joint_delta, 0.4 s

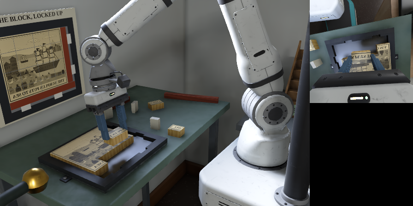R joints -42 15 112 6 60 -141, 364 303 89, -16 -2 -99, 1 100 -2, 57. Torso joints 359. Base. Camera -201 803 461, 60 -71 -37, -78 -63 -4

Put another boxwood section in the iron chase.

R478528503514474456491 B500500500
